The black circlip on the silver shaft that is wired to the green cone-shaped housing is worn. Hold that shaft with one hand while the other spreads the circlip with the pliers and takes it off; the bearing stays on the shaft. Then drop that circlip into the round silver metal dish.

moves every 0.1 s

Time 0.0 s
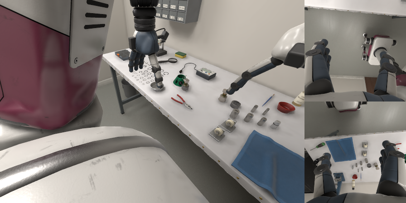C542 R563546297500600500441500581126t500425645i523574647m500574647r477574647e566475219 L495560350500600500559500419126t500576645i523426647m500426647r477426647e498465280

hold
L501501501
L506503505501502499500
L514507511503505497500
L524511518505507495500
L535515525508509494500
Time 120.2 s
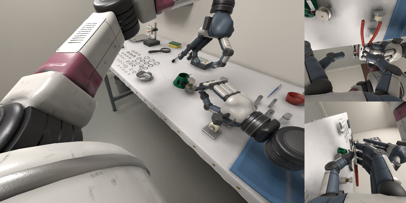C542 R541563331453503588507400507001t500489645i523508646m500508647r477507646e606555209 L546551348487595471550481415050t500535631i523397629m500467632r477398629e478515350

R488504509501497491500 L507511491e502495498
R492502506501498493500 L505507493e501496498
R495500503 L502504496
hold
R500501500
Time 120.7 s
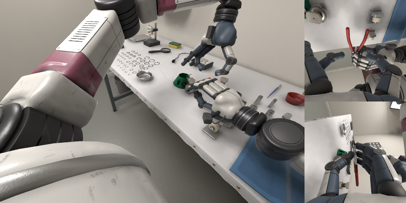C542 R538564334450506587497400505001t500489645i523508646m500508647r477507646e604552214 L548555345487595471550481415050t500535631i523397629m500467632r477398629e478514349

hold
L500499499
hold
L500502499500501501500
L500505498501501501500e501497499
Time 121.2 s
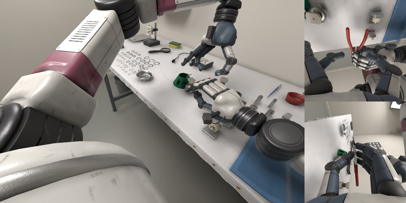C542 R537564334450506587497400505001t500489645i523508646m500508647r477507646e604552214 L548555344487595471549481415050t500535631i523397629m500467632r477398629e479514349

L500509496501500502500e500495498
L499512495501500503500e501496498
L499514495501500503500
L498514495501500502500
L498512497
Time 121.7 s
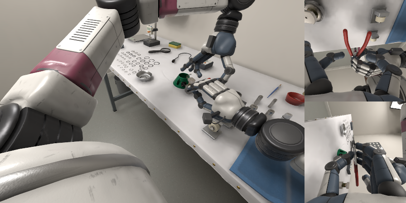C542 R537564334451506587497400505001t500489645i523508646m500508647r477507646e604552214 L547561342482595473550485415050t500535631i523397629m500467632r477398629e479513349

L498510497
L499508498
L499506498
L499504499
hold
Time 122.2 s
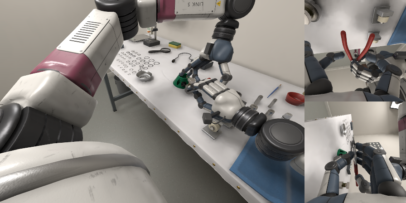C542 R537564334451506587497400505001t500489645i523508646m500508647r477507646e604552214 L547565341482595473550485415050t500535631i523397629m500467632r477398629e478515350

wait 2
Lt500499499m500502499
Lt500497499i500504504m500505499r500504503
L500501499t500499500i500500501m500501500r500500499
Lt500497498i500503503m500504498r500502502
L500500500t500497499i500499499m500505500r500497498
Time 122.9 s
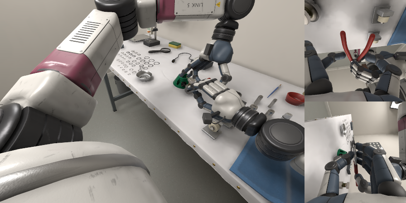C542 R537564334450506587497400505001t500489645i523508646m500508647r477507646e604552214 L547566341482595473550485415043t500532629i523400631m500471630r477399630e478515350

Lt500497499m500505500
Lt500494500m500505500
Lt500494500i500498498m500505500
Lm500499500
Lt500500499i500499499m500503499r500501501
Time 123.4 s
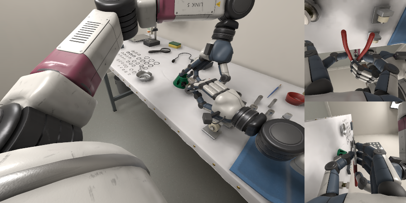C542 R537564334451506587497400505001t500489645i523508647m500508647r477506646e604552214 L547566341482595473550485415035t500527629i523400631m500474631r477397629e478515350

Lt500500499i500501501m500505498r500504503
Lt500499499i500503502m500506498r500506505
Li500504503r500506505
Lt500497499r500506505
Li500506504r500506504
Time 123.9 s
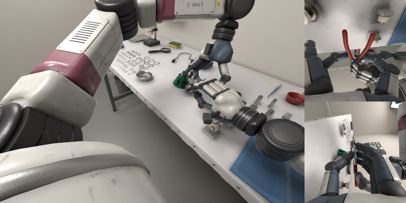C542 R537564334451506587497400505001t500489645i523509647m500508647r477506646e604552214 L547566341482595473550485415034t500528629i523404635m500476630r477405636e478515350

Li500506504r500504503
Li500506504m500505499r500502502
Li500505503r500503502
Lr500501500
Lm500503499r500498498
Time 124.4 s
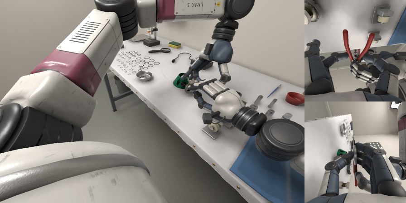C542 R537564334451506587497400505001t500489645i523509647m500508647r477506646e604552214 L547566341482595473550485415033t500527629i523412640m500477631r477412640e478515350

Rt500509496m500494498 Li500499500r500493495
Rt500504498i500498499m500498499r500499499 Li500498499
Rt500499500i500501500m500501500r500501500
Rt500498500i500502500m500502500r500502500 Li500499499
Rt500497500i500503500m500503500r500503500
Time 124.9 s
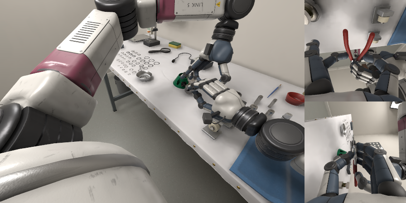C542 R537564334451506587497400505005t500487645i523510647m500510647r477508646e604552214 L547566341482595473550485415033t500527629i523410639m500477631r477407637e478515350

Rt500497500i500503500m500504500r500504500
Ri500503500m500503500
hold
Rt500498500i500502500m500502500r500503500
Rt500496500i500504500m500504500r500505501
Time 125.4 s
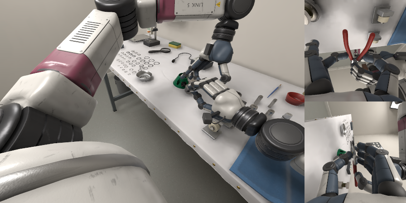C542 R537564334451506587497400505012t500484645i523514647m500513647r477512646e604552214 L547566341482595473550485415033t500527629i523410638m500477631r477407637e478515350

Rm500504500r500505501
hold
Rt500497500i500502500m500502500r500503500
Rt500496500i500503500m500504500r500504500
R500501500t500497500i500502500m500502500r500503500
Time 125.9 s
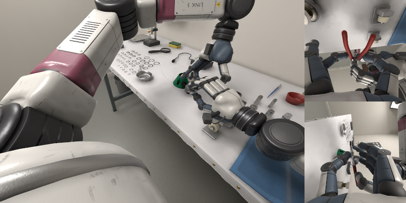C542 R537564334451506587497400505022t500479645i523518647m500518647r477518647e604552214 L547566341482595473550485415033t500527629i523410638m500477631r477407637e478515350

Rt500495500i500505500m500505500r500506500
R500501500t500498500i500502500m500502500r500503500
R500501500t500495500i500505500m500505500r500505500
R500501500t500496500m500504500r500504500
Rt500497500
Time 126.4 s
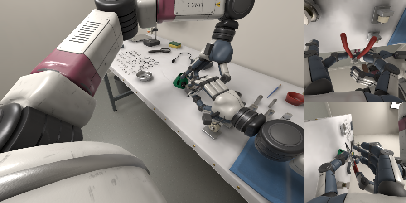C542 R537565334451506587497400505032t500474645i523524647m500524647r477524647e604553214 L547566341482595473550485415033t500527629i523410638m500477631r477407637e478515350

Rt500499500
hold
hold
L500498500
L500497500
L500496500
